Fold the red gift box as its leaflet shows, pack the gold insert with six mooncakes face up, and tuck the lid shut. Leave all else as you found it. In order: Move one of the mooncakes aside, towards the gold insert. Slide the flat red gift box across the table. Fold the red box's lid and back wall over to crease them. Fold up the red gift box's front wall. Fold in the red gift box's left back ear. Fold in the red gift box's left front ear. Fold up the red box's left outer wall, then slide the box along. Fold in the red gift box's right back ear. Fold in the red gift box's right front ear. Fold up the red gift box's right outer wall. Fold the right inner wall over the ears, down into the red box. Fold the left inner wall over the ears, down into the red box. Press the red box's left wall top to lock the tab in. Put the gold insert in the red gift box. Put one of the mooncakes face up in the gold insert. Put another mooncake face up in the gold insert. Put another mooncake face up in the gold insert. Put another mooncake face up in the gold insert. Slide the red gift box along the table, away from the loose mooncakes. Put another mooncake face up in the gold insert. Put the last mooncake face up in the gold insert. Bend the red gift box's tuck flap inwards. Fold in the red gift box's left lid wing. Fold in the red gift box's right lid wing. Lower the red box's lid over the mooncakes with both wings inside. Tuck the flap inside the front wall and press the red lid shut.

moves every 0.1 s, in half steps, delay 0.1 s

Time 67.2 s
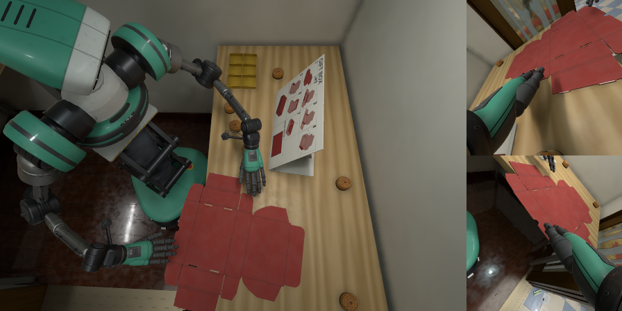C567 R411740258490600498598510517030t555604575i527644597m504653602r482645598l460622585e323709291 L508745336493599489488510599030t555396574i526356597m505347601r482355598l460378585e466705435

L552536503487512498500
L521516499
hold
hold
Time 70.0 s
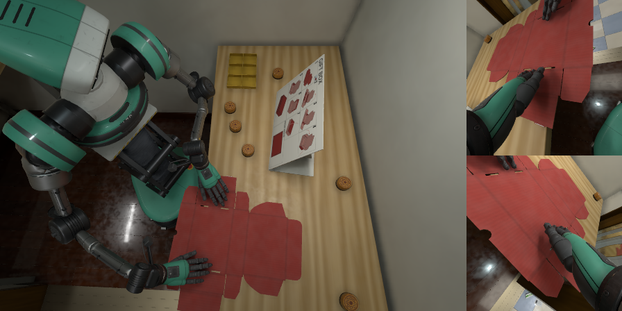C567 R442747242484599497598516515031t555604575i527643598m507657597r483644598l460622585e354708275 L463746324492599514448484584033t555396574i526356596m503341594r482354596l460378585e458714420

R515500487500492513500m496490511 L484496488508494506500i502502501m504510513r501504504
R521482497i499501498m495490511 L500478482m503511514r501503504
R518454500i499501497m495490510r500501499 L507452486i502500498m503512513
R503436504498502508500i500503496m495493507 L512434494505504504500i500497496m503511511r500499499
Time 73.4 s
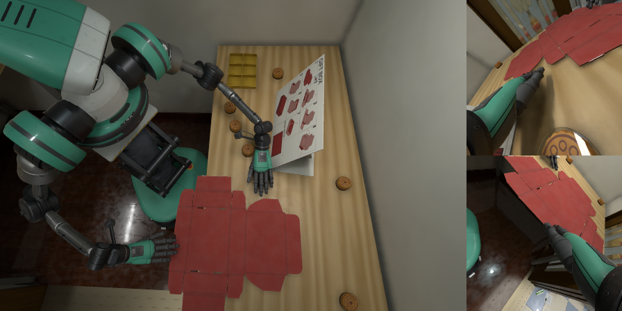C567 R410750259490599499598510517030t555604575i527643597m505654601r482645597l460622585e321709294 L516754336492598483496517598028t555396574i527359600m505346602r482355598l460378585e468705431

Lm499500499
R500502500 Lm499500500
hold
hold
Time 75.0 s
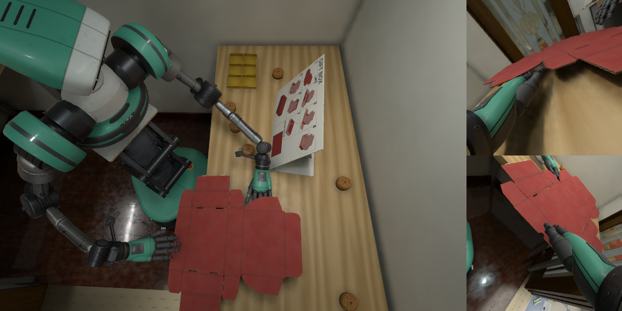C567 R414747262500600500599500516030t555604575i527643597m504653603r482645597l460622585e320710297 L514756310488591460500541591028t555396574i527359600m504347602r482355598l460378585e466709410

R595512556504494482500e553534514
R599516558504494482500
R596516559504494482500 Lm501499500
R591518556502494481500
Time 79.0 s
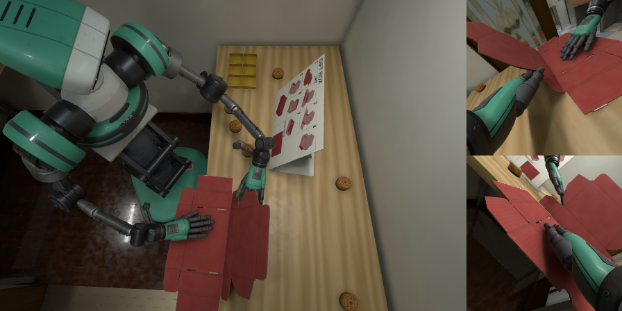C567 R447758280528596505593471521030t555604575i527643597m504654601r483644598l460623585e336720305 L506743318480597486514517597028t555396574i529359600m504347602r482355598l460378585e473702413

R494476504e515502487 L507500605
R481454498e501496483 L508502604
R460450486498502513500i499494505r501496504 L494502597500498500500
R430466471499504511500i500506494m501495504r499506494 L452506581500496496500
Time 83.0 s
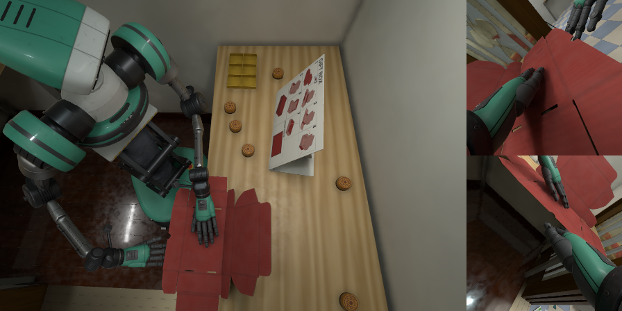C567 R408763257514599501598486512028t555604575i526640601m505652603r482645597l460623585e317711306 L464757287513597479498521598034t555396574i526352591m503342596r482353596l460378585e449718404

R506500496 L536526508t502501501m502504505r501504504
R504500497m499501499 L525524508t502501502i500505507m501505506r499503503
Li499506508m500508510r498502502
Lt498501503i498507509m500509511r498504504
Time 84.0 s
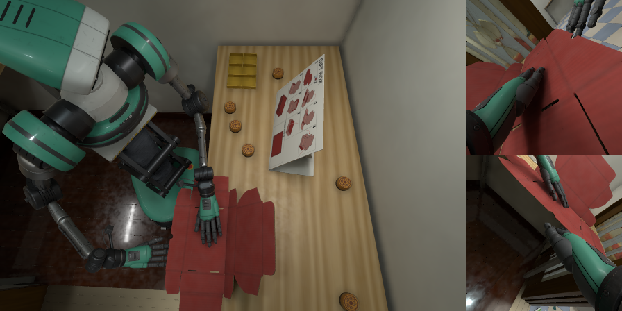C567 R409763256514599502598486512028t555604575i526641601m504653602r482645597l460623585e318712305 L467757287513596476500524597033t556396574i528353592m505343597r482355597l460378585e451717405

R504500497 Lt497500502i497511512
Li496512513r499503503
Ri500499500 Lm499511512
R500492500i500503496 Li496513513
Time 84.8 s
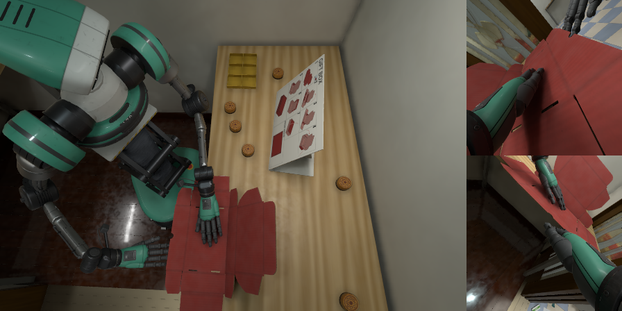C567 R406755256511599501599489513027t555604575i526641601m504651605r482644598l460623585e316710304 L468757287514596476500525597031t553396576i526355594m503345600r481357599l460378585e451717405

R523430498499500511500 Lm501513512r501502502
R542436496499500511500i500499500m500505495 Li499515515m502514513r502501502
R558446494498500510500i501503496e542500440 Lt501500499m503514513
R563462494498500510500m500504496r500503496 L502526510521498508500i500515514r502500500
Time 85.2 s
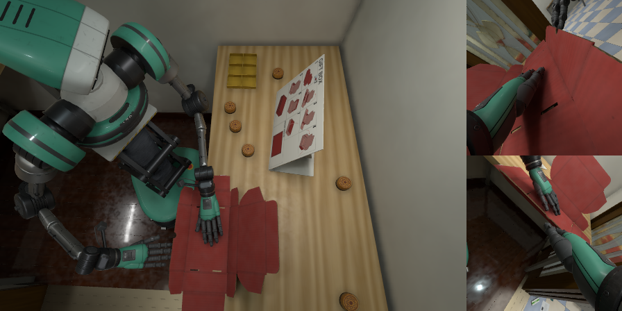C567 R411743256502600500599498513026t555604575i526639602m505650606r482642600l460623585e317707296 L468757287514596475499525597030t555396575i524356596m501347601r481357599l460378585e451717405

R555478497498500508500m500508490r500503496 L493516510525496521500m505514513r502499499
R543492498499500506500m499507491r500504495 L487506509531496532500i502515513
R537500497500500504500m499507490r500502498 L482500509532494540500t499500500m506514513r501499499
R535504497500500504500i500499500m499506491r500500501 L480496510531496541500i502512511m506514513e529476467
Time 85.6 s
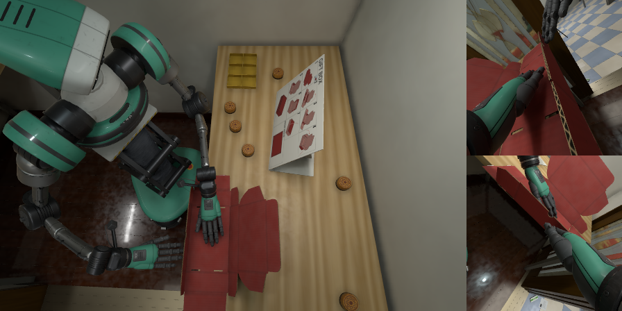C567 R419739256496600499599504513027t555604575i527641600m505651605r482646596l460623585e325707287 L466754287500598482493518598028t556396574i524359599m501347601r483356598l460378585e452717403

R539510497499500506500i500503496m498507491 L477496511531496541500i503510509m507514513e532472469
R538512498m498507490r500498502 L479496512528498535500e526476473
R526510497m497506490r500500499 Li502505505m507514514
R503502499m497507489r500500499 L487506505515504510500t501500500i501503502r500502502
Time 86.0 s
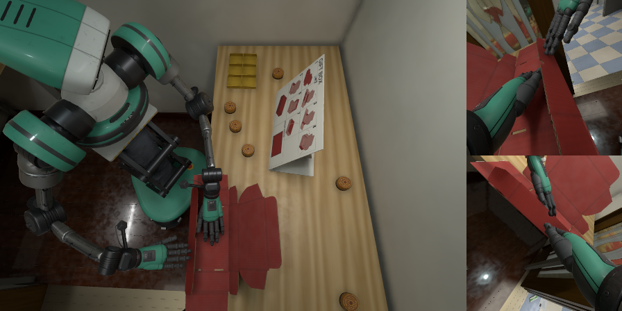C567 R426740255494600499599506513027t555604575i526641601m506651606r483645598l460623585e331708282 L463750289477597492485505599024t551395575i527365605m503347601r483353595l460378585e457713399

R473488501502500496500i500499500m497507488r499500500 L489496495r500503503
R450474503502500492500i500503496m497506489r500499501 L491474491t503500499i500501500m506513513
R432466503502500490500 L490446498512502503500t503501500i500494495r500502503e526476479
R441464498502494492500 L489424510513494502500i499491492m503510509r499500500e537470491
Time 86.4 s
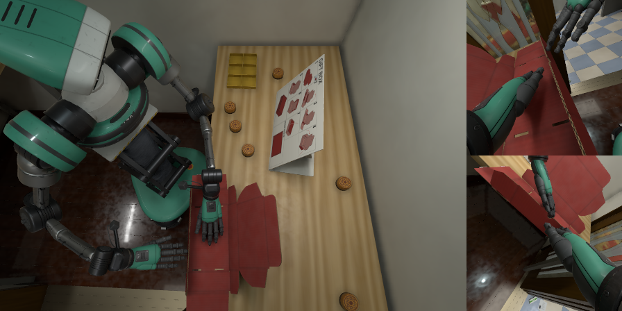C567 R420737255498600499599502513029t555604575i526640602m503656597r482645597l460623585e326707285 L462747288475597495485501599020t554395574i527367606m508355610r483356598l460378585e457712397

R480466486502480496500m500501499 L487420523513482502500i499492492m498498498r499499499e532476502
R522468473500466500500i500499500m502497506 L483432532515472501500m496491492
R542468462499458502500i501502497m502496508 L482440533517468501500i500498498m496490491
R545468462499458502500i501503496 L481440535517468501500i500499499m497493493e511490496
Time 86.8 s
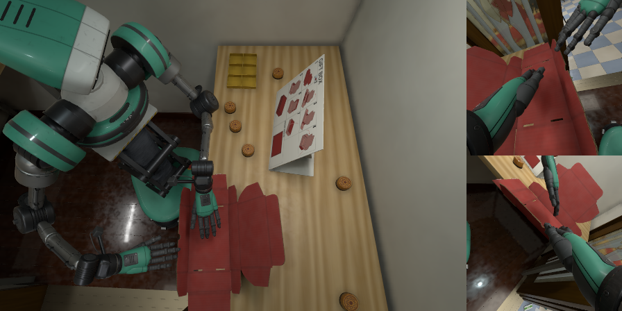C567 R418730252501600500596499529029t555604575i526639602m503656597r482644597l460623585e324704283 L459732293475597500471493595026t556396575i527357597m506353609r482355597l460378585e463708397

R542466462499458502500 L478438536515468501500m499495494e523478493
R536470471499466502500 L481446531513472500500e524476491
R521480483500480500500 L489468519509484500500
R507494494i500503496
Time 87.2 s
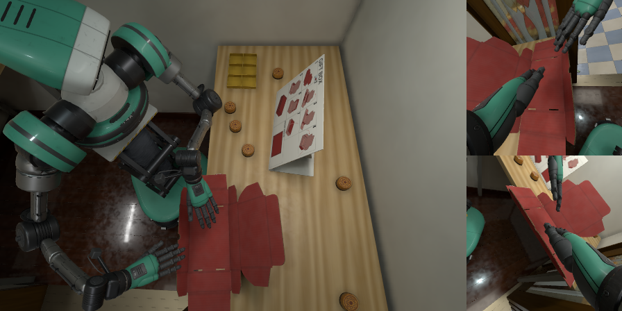C567 R426724245500600500585500553029t555604575i527640601m504654602r482644597l460623585e336698269 L455721299474597504452484586029t556396575i527357597m505347602r482355597l460378585e466705396

hold
hold
hold
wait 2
R499498502 L500498500
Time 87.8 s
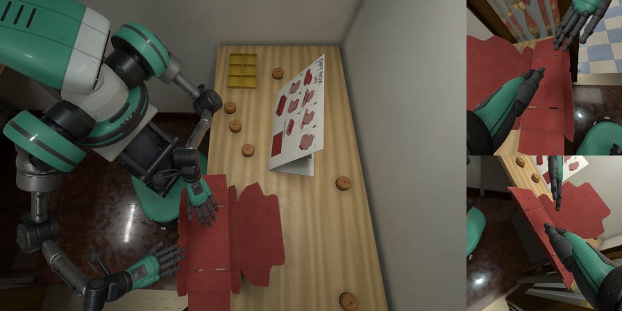C567 R426724245500600500584500554029t555604575i526640601m504654602r482644597l460623585e338697268 L455720299474597505452483586030t556396575i527357597m505347602r482355597l460378585e467704396

hold
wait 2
B499499502
B497497510
B492492523
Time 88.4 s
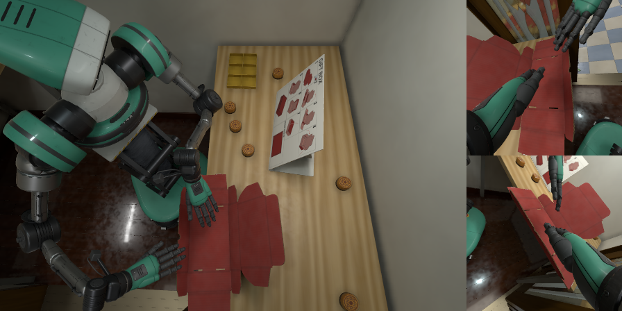C567 R426724245500600500584500554029t555604575i526640601m504654602r482644597l460623585e338697268 L455720299474597505452483586030t556396575i527357597m505347602r482355597l460378585e466704396

R497500501 B487486539
B483481552
B480477563
B477474571
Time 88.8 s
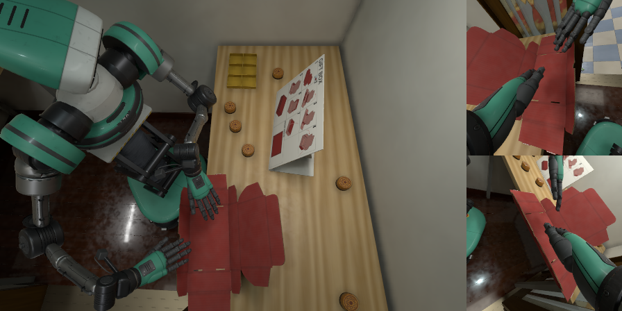C567 R432724249500600500579500561029t555604575i526641601m504654602r482644597l460623585e342697263 L456720306474596502444483581030t556396575i527357597m505347602r482355597l460378585e458704402

B475472578
B475471581
L498498499 B475471582
B476472579
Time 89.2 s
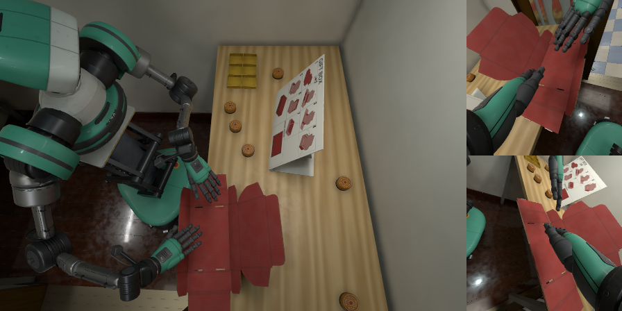C567 R443724259500600500565500576029t555604575i526641601m504654602r482644597l460623585e352697254 L455720319474597497428483568030t556396575i527357597m505347602r482355597l460378585e437704414

B477474573
Ri500499500 B480477564
Ri500503496 B483481553
B487486541
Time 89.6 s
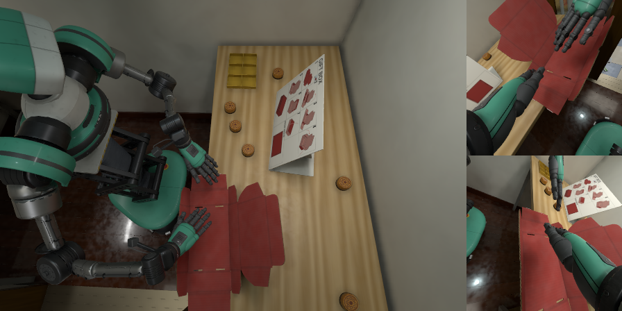C567 R452724270500600500548500588028t555604575i526640601m504654602r482644597l460623585e364697247 L451720331475597492416483552030t556396575i527357597m505347602r482355597l460378585e414704421

B491491526
B496496512
hold
hold
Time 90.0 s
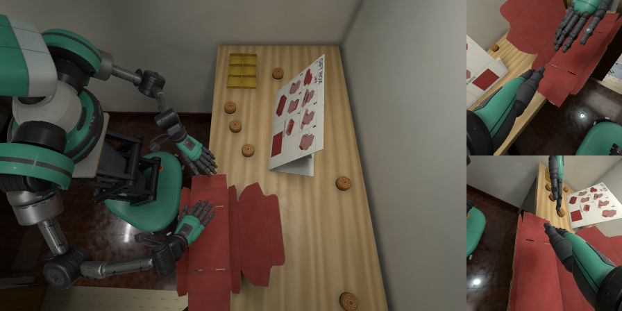C567 R455724275500600500540500592029t555604575i526641601m504654602r482644597l460623585e369697245 L449720336476597490412483544030t556396575i527357597m505347602r482355597l460378585e405704422

R512512461504498497500i500499500 L513496455502490505500e531474464
R518522420507496494500i501503496 L528492414505478509500e547458420
R524530394508496493500 L560500411507472512500e546452402
R525536397508496493500 L586516441507472512500e533456416
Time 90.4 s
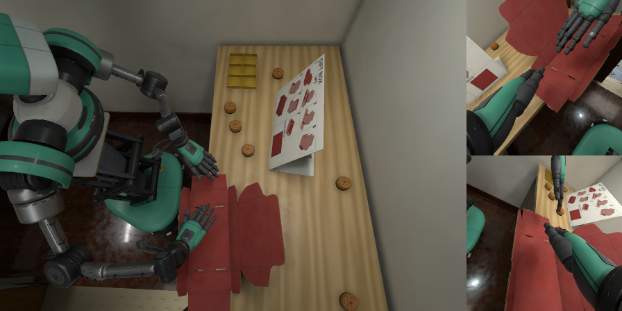C567 R457726268502600502539497592028t555604575i526639602m504654602r482644597l460623585e369697245 L451719329474596489410480538030t556396575i527357597m505347602r482355597l460378585e410700415

R526552417507494494500 L588522478505476509500e529456449
R524570445505494494500i500503496 L574518498504480506500e525456474
R518586484506494492500i500499500 L564516506503484504500e524456487
R514594513506496492500i500503496 L556518502503486504500e522458486
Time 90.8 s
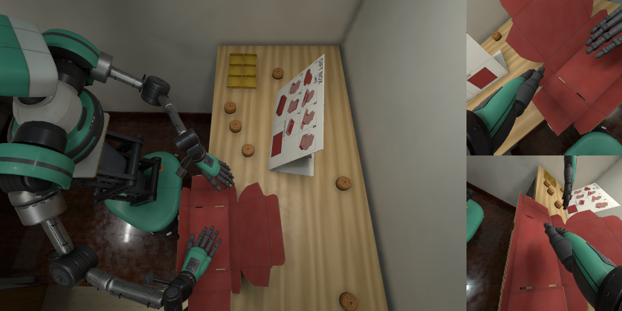C567 R462736251506599508535490593029t555604575i527641600m504654602r482644597l460623585e375696246 L467723321468594489407471522030t556396575i527357597m505347602r482355597l460378585e416691403

R507586519 L537532502501490503500e513474495
R503570508 L514548502e506490505
R497554496 L501558503e501500512
R495544491i500499500 L495556502e501502512
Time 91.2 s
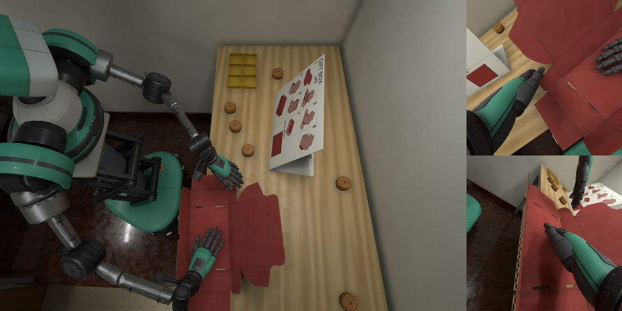C567 R464753253509599512533486593029t555604575i526641600m504654602r482644597l460623585e377701250 L474729321466593488406468516030t556396575i527357597m505347602r482355597l460378585e419685402

R494536493i500501499 L472540498500502500500e497512516
Ri501499501 L447516490500506500500e493518523
Rm501494507r500499502 L434490480500512500500
Ri502497503r500499502 L433476473502516501500i502502503
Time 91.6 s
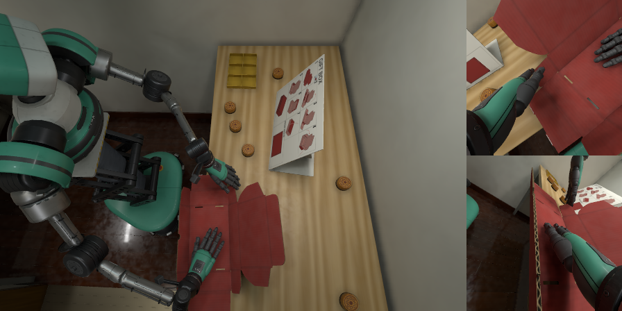C567 R463757252512598515533482593035t555604575i526648592m504659595r482647594l460623585e379701252 L470736321467594488406470517031t556396575i525354593m505347602r482355597l460378585e419687405

Ri502497504r500498503 L447472453501520503500i503505507e505488480
Ri502496504r500497504 L465474434500522504500i504503505e514466460
R499518497i502496504m501493509 L487484425i505504505e517450442
Ri502495505m501492510r501496505 L501494428501500503500i505502502e511446434
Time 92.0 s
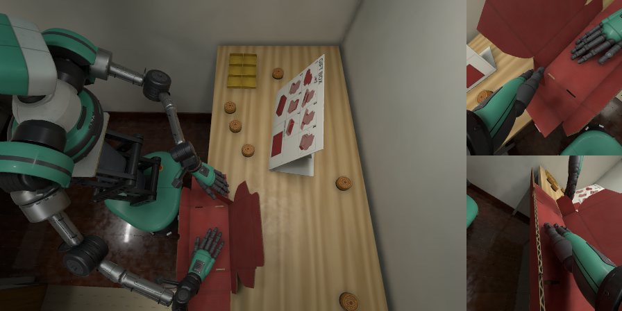C567 R463757252512598516533481592034t555604575i526647592m504659595r482648594l460623585e379702252 L459731313467594491408470527030t556396575i525356596m505347602r482355597l460378585e419685403

Ri502495504m501491511r500496504 L512502433500490500500i505502502e502452430
Ri502496504m501490512r500496505 L514504447500488500500i503501501e498460444
Ri502496503m501489513r500495506 L494490493498506495500e514472509
Ri502496503m501488514r500494507 L466476539497524492500i500500499e521496577
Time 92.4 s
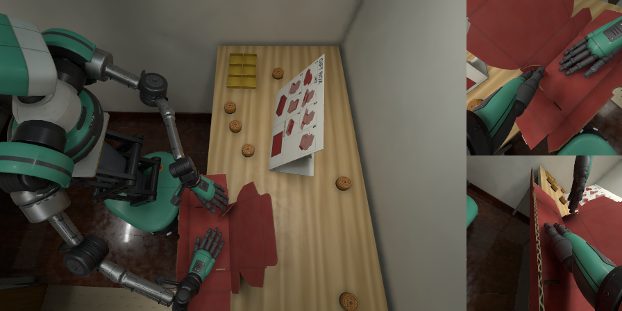C567 R464757252512598516533481592034t555604575i527647591m504658595r482647594l460623585e379701252 L460731300466594491408469524029t556396575i529358599m504347602r482355597l460378585e421676390

Ri502495505m500487515 L446470572496534489500i498499499e518512615
Ri502494506m500486516 L434476577495534487500i498498498e508516614
Ri501494507m500485516r500493507 L424486577497530488500e500512613
Ri501494507m500484517r500493508 L414500574497524488500i499499499e492512605
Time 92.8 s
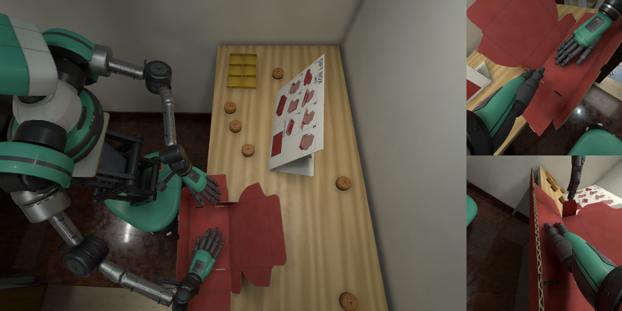C567 R464757252513598516533481592033t555604575i528646592m504658597r483646596l460623585e379702252 L451726311472596494412477541029t556396575i527357598m505347602r482355597l460378585e424676408

Ri501494507m500483517r500493507 L406508568499520488500e487512591
Ri501494508m500482518r500493507 L401510559499520488500e484512576
Rm500482518 L393510538500518491500e485514546
Ri500494508m501482518 L387512519502516492500e488518521
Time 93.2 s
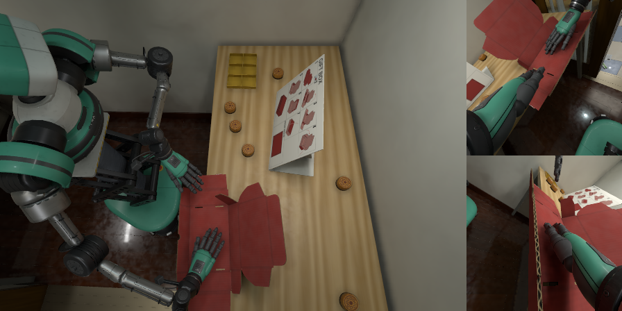C567 R464756253513598516533480592032t555604575i528644594m504656599r483645597l460623585e379702252 L433726324481598495417486554030t556396575i527356597m505347602r482355597l460378585e422678426

Rm501481518r500494507 L382512506501514494500e492520498
Ri500493508 L390518503501514494500e492522489
Rm501480518r500495506 L428538501e491524491
Ri500493508m501480518r500495505 L471558500
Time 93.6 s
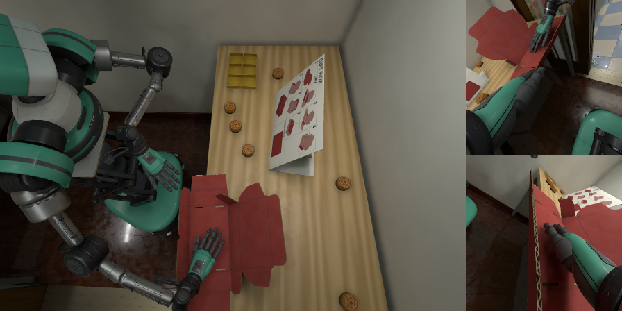C567 R464756253513598517532480592031t555604575i527644595m504655600r482644599l460623585e379702252 L411729327487599497422491562030t556396575i526356597m505347602r482355597l460378585e420682428

Rm501480518 L499572497
Rm501480518 L508570497
Rr500496504 L535552497
Rm501479518r500496503 L564528495e503492508
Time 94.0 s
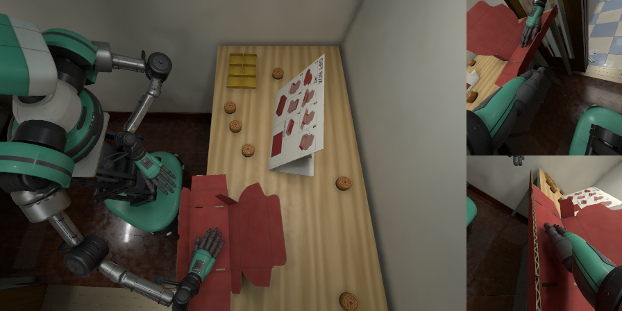C567 R464756253513598517532479592031t555604575i527644596m504654601r482643599l460623585e379702252 L407741327487599497423491563030t556396575i526356597m505347602r482355597l460378585e417688428

Rr500497503 L582506495e510478507
Rm501479519 L581492492e512474503
Rr500498503 L578480484500504500500e515472496
Ri500493508 L576474476500510500500
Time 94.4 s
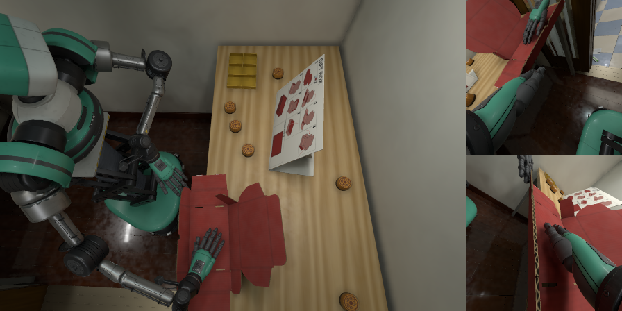C567 R464756253513598517532479592030t555604575i527644597m504654601r482643599l460623585e379702252 L421744327486599498423491564030t556396575i526356597m505347602r482355597l460378585e418685429

Rm501478519r500498502 L572474470500518500500
L564476468500524500500
Ri500494506 L555480468498532499500m499498498
L544484463498536499500m499499499
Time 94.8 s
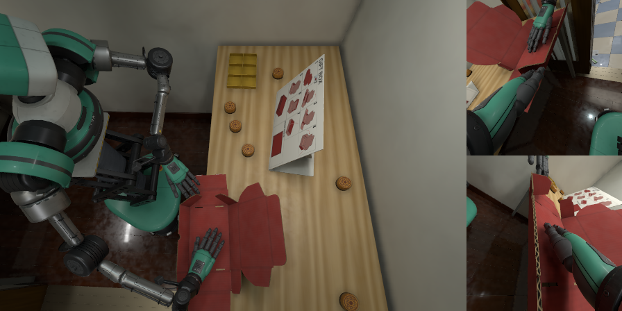C567 R464756253513598517532479592031t555604575i527644597m504654601r482644599l460623585e379702252 L434740322486599500431491572029t556396575i526358599m505347602r482355597l460378585e421679425

Rm502477519r501499501 L530488456498534499500i501499498
Ri500493507 L509494458498528499500
L490498502497504501500i502498498e499494511
Rr500499501 L476500555496480503500e490500564
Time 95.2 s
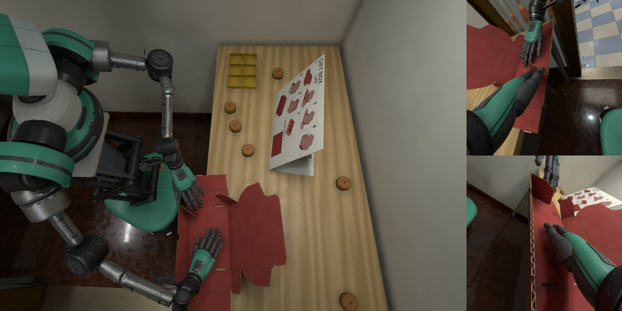C567 R464756253513598517532479592030t555604575i527644597m504654601r483644599l460623585e379702252 L440737315486599502449492586029t556396575i526358598m504346601r482355597l460378585e423676419

L472502591497474501500i502499499e479502596
Rm501476520r500500501 L472508600498484499500i501499499e472502600
Ri499493508r500500501 L480510603504500495500i500499499
Rr500500499 L484518608506512492500i499499498
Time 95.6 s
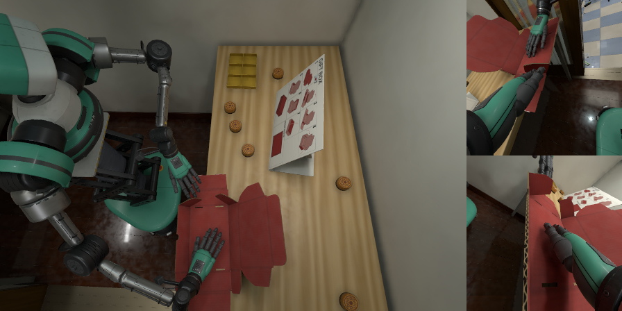C567 R464756253513598517532479592030t555604575i527643597m504654601r482644599l460623585e379701252 L435737329487599497439494579030t556396575i528356597m504346601r482355597l460378585e420676434

Rm501476520r500497503 L491528608501520485500
Ri499493507r500500499 L492544605493524481500i499501500
Rm501476520r500501498 L495560590491522478500i500501501
Ri499494506r500501497 L499572572491518476500
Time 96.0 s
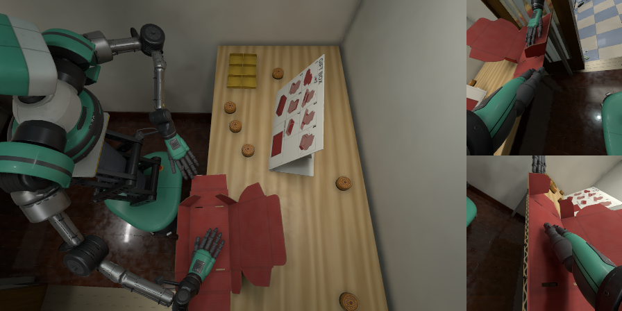C567 R464756253513598517532479592030t555604575i527643597m504654602r482643600l460623585e379702252 L432742351496600498448500585030t556396575i527356595m504346601r482355597l460378585e409675455

Ri499494506r500502496 L503592541493510477500
Rr500502496 L507600514495502478500e462560502
Rm502476520r500501496 L505574498498498486500
Rr500501496
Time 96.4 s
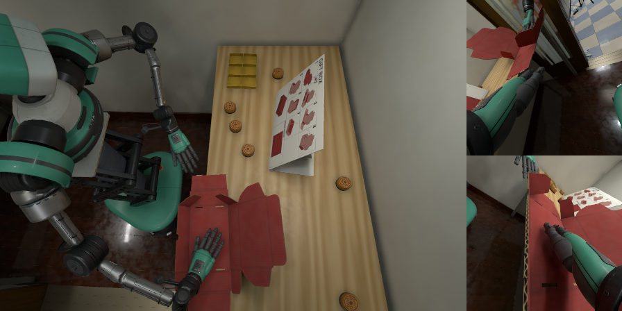C567 R464756253513598517532479592030t555604575i527643597m504654601r482644599l460623585e379702252 L433759361512599492456513589030t556396575i527356596m504346601r482355597l460378585e398682462

Rr500501497 L504502495501500498500
Rm502475521r500501500
hold
hold
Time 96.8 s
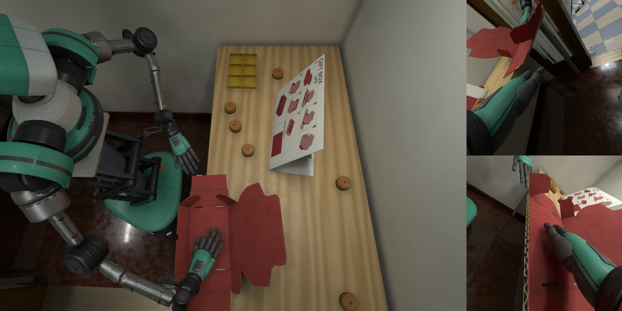C567 R464756253513598517532479592030t555604575i527644597m504654601r482645596l460623585e379702252 L433762360515598492456514589030t556396575i527356596m504346601r482355597l460378585e397685462

hold
Rm502474521 L504502495
Ri500493507
hold
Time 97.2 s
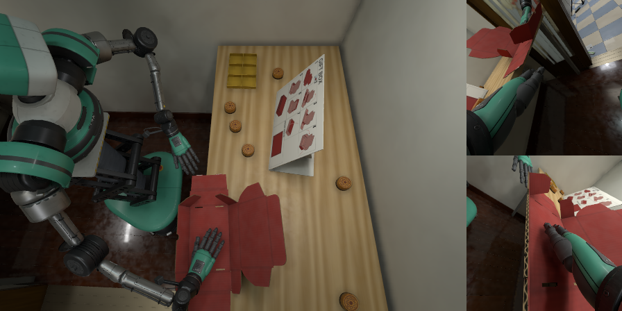C567 R464756253513598517532479592030t555604575i527643597m504654601r482645597l460623585e379702252 L433762360515598492456514589030t556396575i527356596m504346601r482355597l460378585e397685462

hold
Rm502474521 L504504473501498498500
L505506447502498496500
Rm502474521 L503508428504498495500
Ri499494507 L506502432
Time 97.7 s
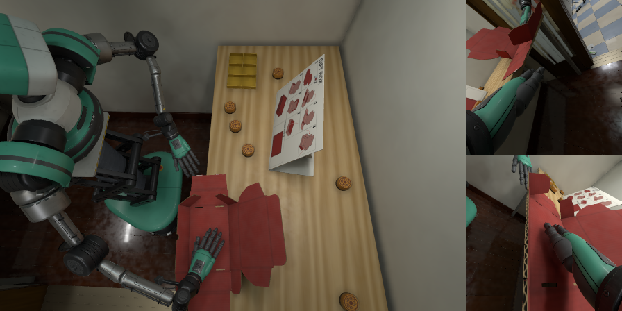C567 R464756253513598517532479592030t555604575i527643597m504654601r482645597l460623585e379702252 L434763356517598492455514588030t556396575i527356596m504346601r482355597l460378585e399688458

Rm502473522 L504482453503500495500
L507456477e518488491
L507442490503500495500e517476501
Ri499494506 L511442490502498496500e518474500
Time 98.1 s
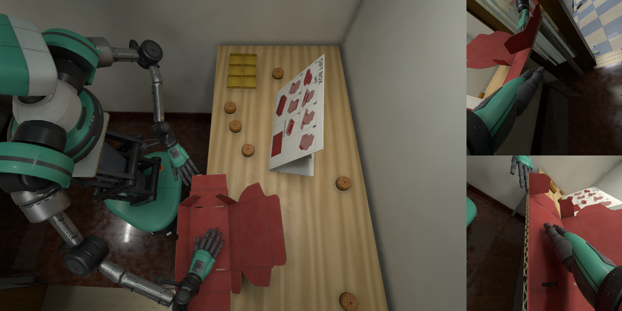C567 R464756253513598517532479592030t555604575i527644597m504654601r482645597l460623585e379702252 L434760346520598495456514589030t556396575i527356596m504346601r482355598l460378585e403691451

L531456481500500500500
L550470473498500504500
Ri499494506 L555480464498500510500
L543482456497498516500
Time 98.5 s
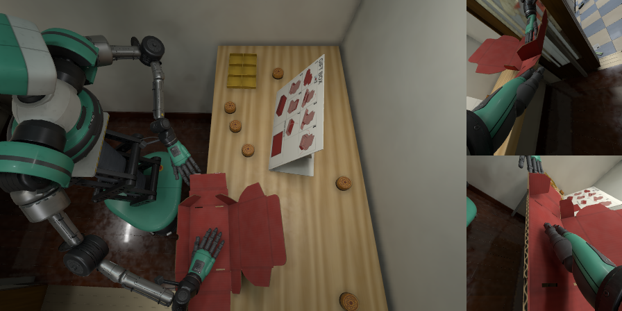C567 R464756253513598517532479592030t555604575i527643597m504654602r482645597l460623585e379701252 L439750343521598495455514588030t556396575i527356596m505347602r482355597l460378585e408686449

Rm502472522 L528480447494498522500
L517476442493496523500
L506468436499490526500i500499499
L500462434503486526500
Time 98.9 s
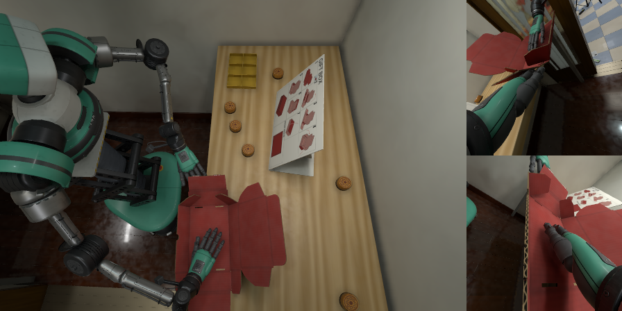C567 R464756253513598517532479592030t555604575i527643597m504654602r482645597l460623585e379701252 L445746334508599492453511587029t556396575i527358598m504346602r482355597l460378585e414683441

L499466433505486522500e530486432
Ri499495506 L500480445504490515500i501497496
L495504502496502503500i501496495
L488522563488512492500i501495495m501500500
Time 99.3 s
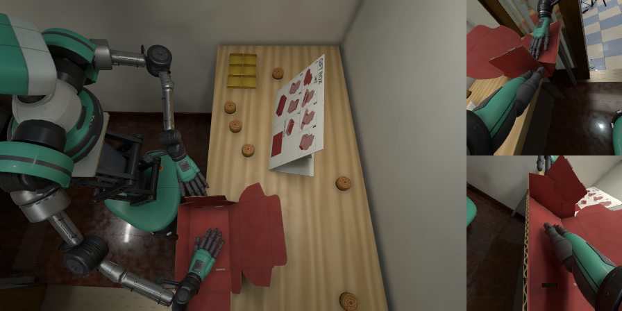C567 R464756253513598517532479592030t555604575i527643597m504654602r482645597l460623585e379701252 L444740323493600494444501583028t556396575i526360600m504346602r482355597l460378585e420680429

Ri499495506 L476520602489518486500i501497497
Ri499495505 L466500604494518488500i501498498
Rm502473521 L461478596500514491500i500501500e457462599
Ri499495505 L461462586503510495500i500501501
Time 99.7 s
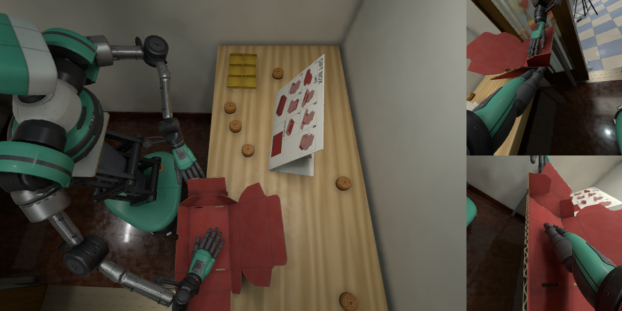C567 R464756253513598517532479592030t555604575i527643597m504654602r482645597l460623585e379701252 L440742338500599488453510588031t556396575i527355595m505346602r482355597l460378585e412680446

L482438551505502498500i500502502
R495526497 L508420515509492500500
R492526521487504509500 L527408491513486502500
R491526547487506509500 L535414488513488502500
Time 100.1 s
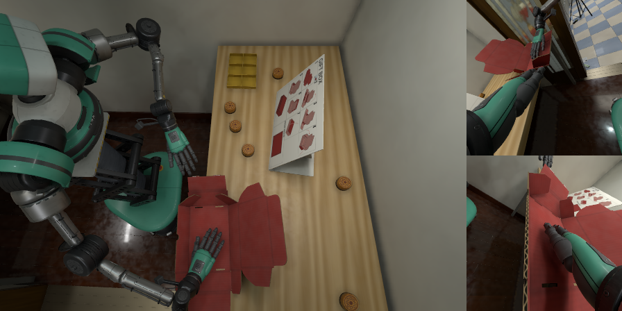C567 R464756253513598517532479592030t555604575i526643597m504653602r482645597l460623585e379702252 L436731350503599490455510589030t556396575i527356597m505346602r482355597l460378585e408672458

R489528570487506509500i500496504 L559444510512500503500
R488530581484506510500m504475519 L588482539512514503500
R488530585483506512500i502498502 L606504557511524505500e507472499
R487528583483504512500i503498501m506476518 L602508555509526504500e508482493
